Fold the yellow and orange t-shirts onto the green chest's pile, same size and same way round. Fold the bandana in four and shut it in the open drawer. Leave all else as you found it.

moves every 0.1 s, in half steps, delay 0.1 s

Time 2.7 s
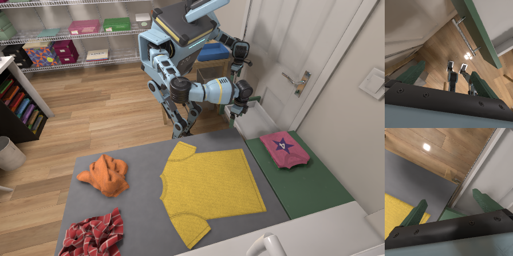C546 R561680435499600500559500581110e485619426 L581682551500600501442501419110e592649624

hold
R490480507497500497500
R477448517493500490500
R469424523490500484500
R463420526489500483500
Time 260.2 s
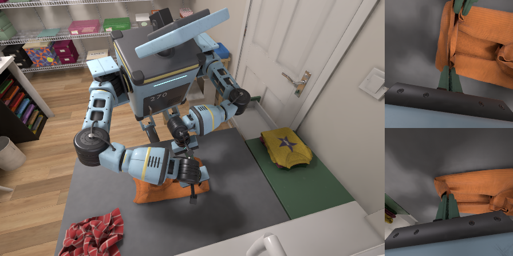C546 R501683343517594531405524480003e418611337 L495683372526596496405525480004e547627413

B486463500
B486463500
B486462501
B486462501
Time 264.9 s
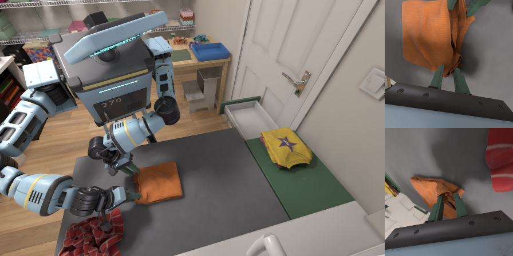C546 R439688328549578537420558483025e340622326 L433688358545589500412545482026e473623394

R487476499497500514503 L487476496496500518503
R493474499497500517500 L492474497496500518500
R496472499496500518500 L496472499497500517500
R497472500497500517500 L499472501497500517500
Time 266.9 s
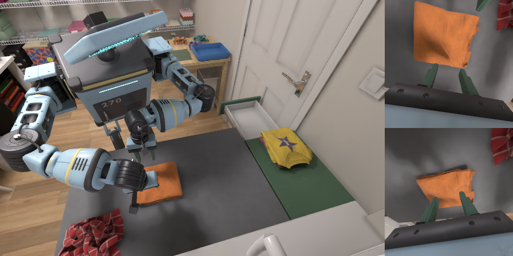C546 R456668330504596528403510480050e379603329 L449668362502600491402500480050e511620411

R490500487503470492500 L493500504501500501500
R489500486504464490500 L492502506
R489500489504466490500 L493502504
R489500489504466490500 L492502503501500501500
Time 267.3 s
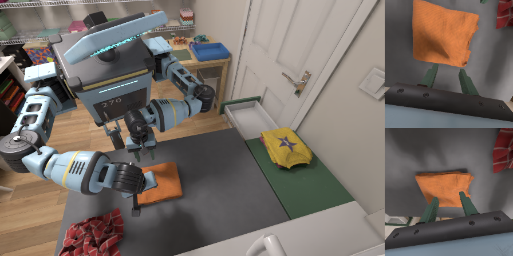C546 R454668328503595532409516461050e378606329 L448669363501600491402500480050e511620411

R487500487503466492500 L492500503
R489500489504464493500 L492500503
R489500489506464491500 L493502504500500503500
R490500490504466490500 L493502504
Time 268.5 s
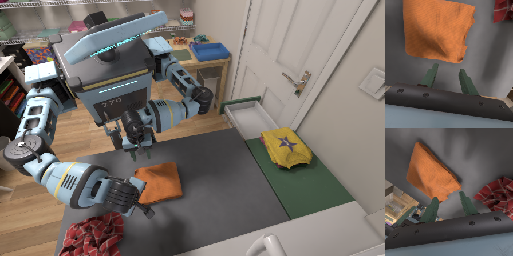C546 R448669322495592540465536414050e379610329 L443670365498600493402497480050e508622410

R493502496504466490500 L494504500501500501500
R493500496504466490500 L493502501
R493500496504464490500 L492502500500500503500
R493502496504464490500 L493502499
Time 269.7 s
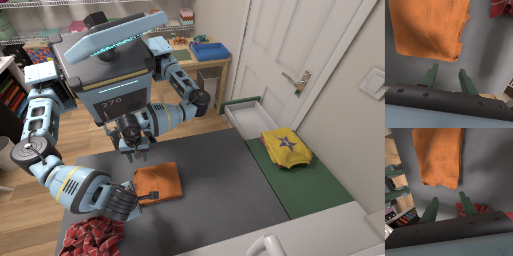C546 R443670321487589543543545422050e381613330 L439672364494600497402493481050e505624408

R494506503507468484500 L491504494
R492506503507468484500 L491504494503502503500
R490506504508468486500 L490506496503502503500
R490508504508470486500 L490506496503502503500
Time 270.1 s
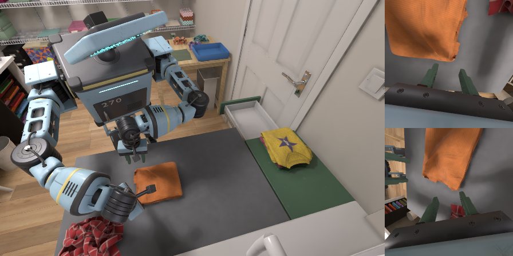C546 R441671321486588546568542440050e380615330 L437673363491600500402491482050e503625407

R492508506508470486500 L490506493503502503500
R490508504507468484500 L490506493503502503500
R492508506507468484500 L490506493504502504500
R490508507508468486500 L490506493
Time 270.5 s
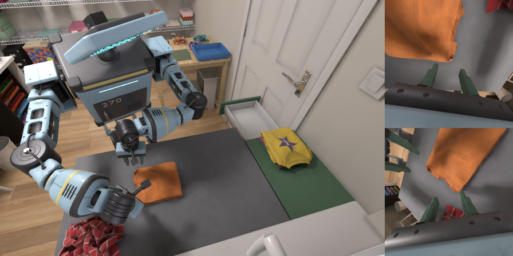C546 R439673322485587547584537460050e378617329 L434675361489599502402490483050e501627406

R489510506508468486500 L491506492503502503500
R489510506508468486500 L491506492503502503500
R489510506507468484500 L489506492503502503500
R489510509507468484500 L489508492503502503500
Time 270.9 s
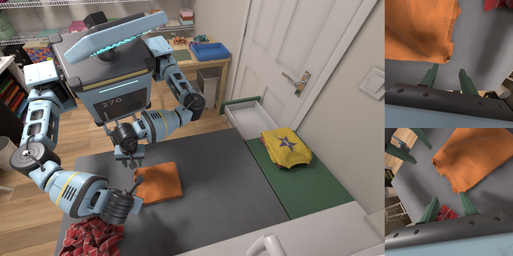C546 R437675324482585549594529484050e377619329 L432676360487599505402488484050e499628405

R489510509508468486500 L490508490503502503500
R490510507508468486500 L491508492503502503500
R490510507508470486500 L491506492503502503500
R493506504506482491500 L494504494
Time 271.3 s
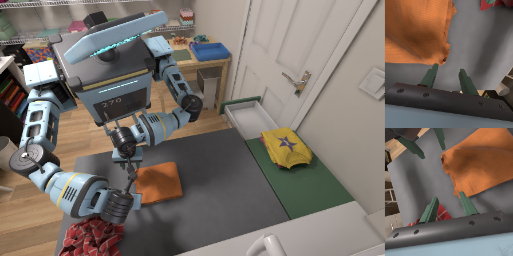C546 R435677325480585549598519506050e376621329 L430677358485599507402486486050e497629404

Le500494497
R500500500
hold
hold
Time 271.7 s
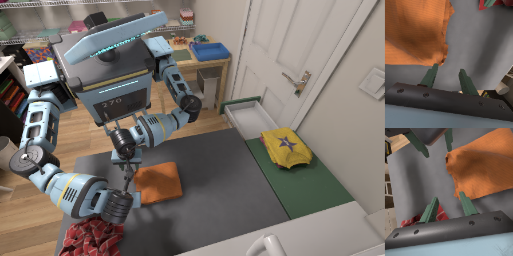C546 R434678326480584550598515514050e375622329 L430678357484598508402486486050e496628403

B502504501
B504509502
B506516504
B509522505
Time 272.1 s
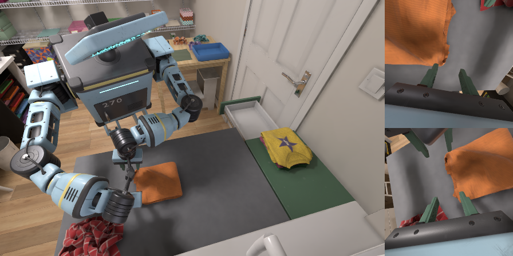C546 R436678326480584550598515514050e377622329 L431678358485598508402486486050e498628404

B511527506
B513530507
B514533508
B515535509
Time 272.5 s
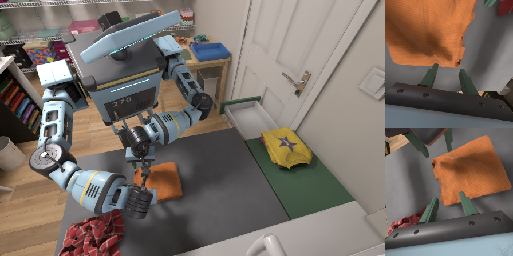C546 R450678329479584550598515516050e391622331 L445678360484598507402486484050e511628408

B515535509
B514534508
B513531507
B511528507
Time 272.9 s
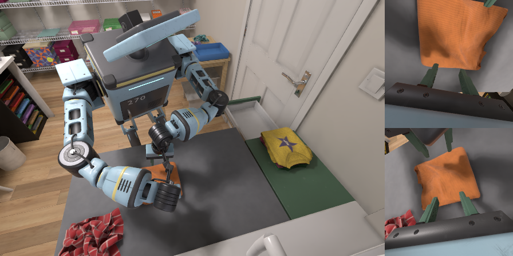C546 R470678333477584549597516518050e410622333 L464678364484598507403485481050e528628413

B509523506
B507518504
B505512503
hold
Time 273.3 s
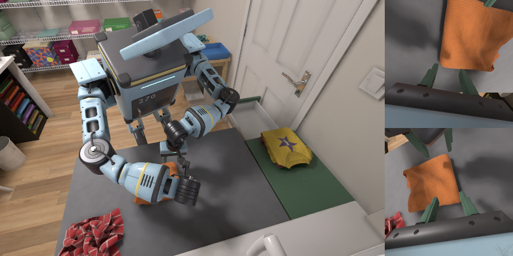C546 R484678337476584549597516520050e425622336 L477678368484598507403485480050e541628418

hold
L497500500500500500500
hold
hold
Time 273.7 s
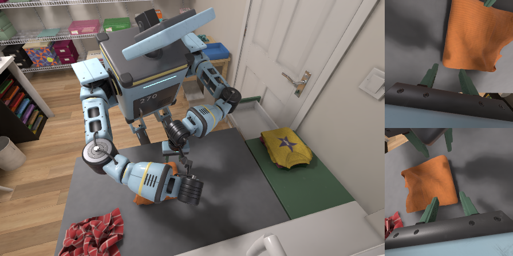C546 R484678337476584549597515520050e425622336 L478678368484598507403485480050e541628418

R500522500 L501522501
R497542503 L501544501500500503500
R496552504500500503500 L501554501
R499550501 L501552501
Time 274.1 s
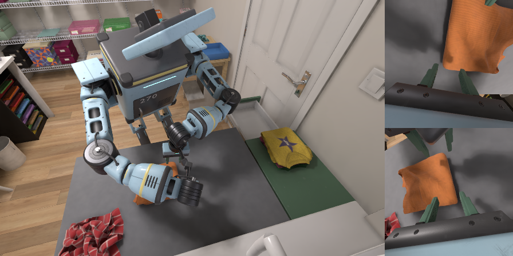C546 R484682337476584549597516520050e425624336 L478683368483598507403485480050e541631419

R499550501 L501552501499500501500
R497546503 L501548501
R497530503 L500532500
R500510500
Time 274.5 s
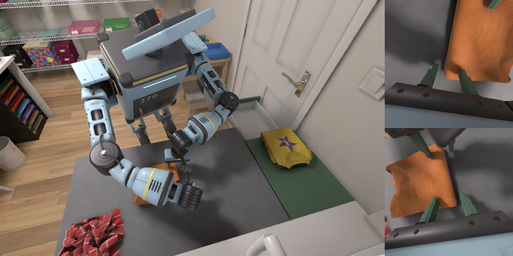C546 R484693338475584549597517520050e427629338 L478694369482598506404484479050e541637421

hold
R500500500
hold
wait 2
R499500499
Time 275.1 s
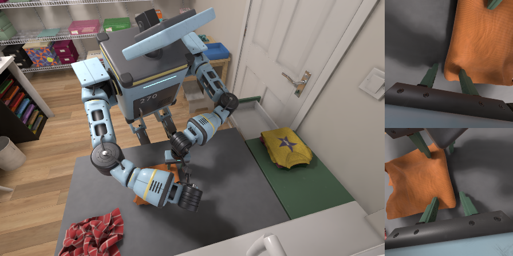C546 R484694338475584548597517520050e427630338 L478695369482598506404483479050e540638421

hold
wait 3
R499502501
L499502501
R499504501
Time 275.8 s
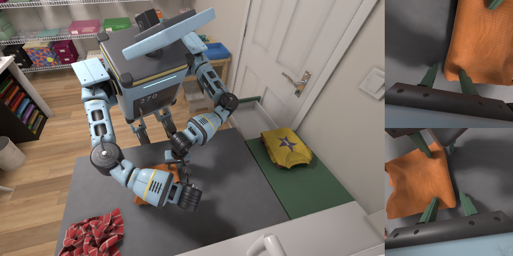C546 R483694338475584548597517520050e427630338 L478695369482598506404483479050e540638421

R500504503 L499504499
R500506503
R499504501 L500502500
R499504501 L499502501
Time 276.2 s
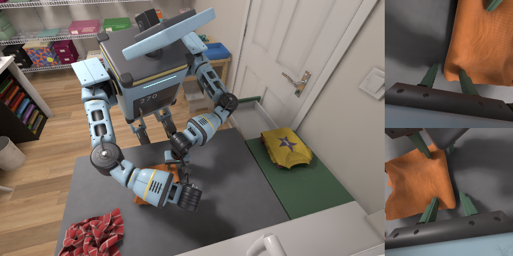C546 R483695338475584548597517520050e427630338 L478696369482598506404483480050e540638421

R499504501 L499504501
R499504501500500500493 L499504501500500500492
R496502501 L499502499
R496502501500500500491 L496502499500500500485
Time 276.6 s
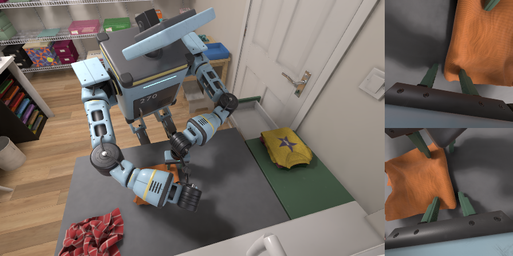C546 R483695338475584548596517520043e426630338 L478696369482598506404483479043e540638421

R497502500
R497502500500500500490 L499502499500500500493
R497502500500500500490 L496502499
R497504500500500500493 L496502499500500500490
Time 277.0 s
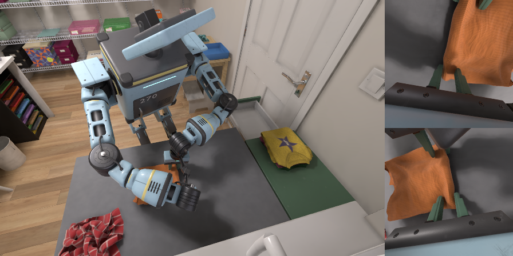C546 R482695338475584548596517520026e425630338 L477696368481598506404483480029e539638421

R497504500 L497502500500500500490
R496504501500500500492 L496504499500500500492
R494504500
R496504499501500499493 L496504499501500499494
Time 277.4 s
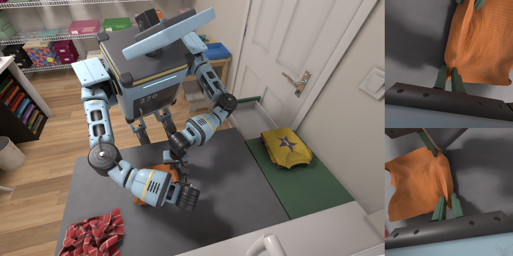C546 R481695338475584548596518520013e425630338 L476696368481598506404483480013e539638421

R496504499501500499493 L494504500
R493506499 L494504500500500500500
L494504500
R496504499 L494504500
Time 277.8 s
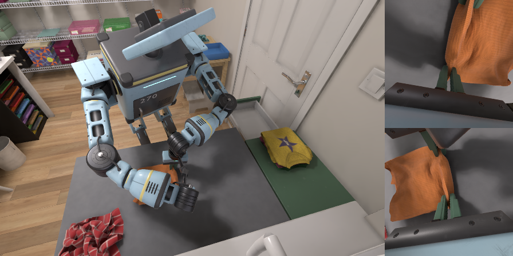C546 R480695338475584549597517520008e424630337 L475695368482598506404483479008e538638420

R496504499 L496504499
hold
hold
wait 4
R496484499499498496500 L494482500501500496500
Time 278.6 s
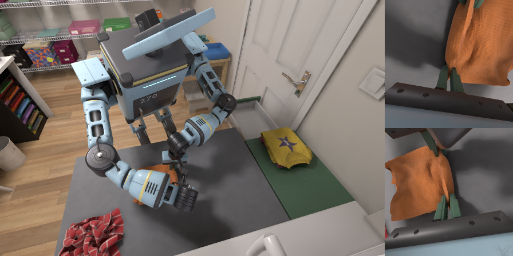C546 R480695338475584549597517520008e423630337 L475695368482598506404483479008e538638420

R493464499501498490500 L492462500501500490500
R489450497503500489500 L489450497503500489500
R490448499501500490500 L489448497503500489500
R489448497501500493500 L489448497
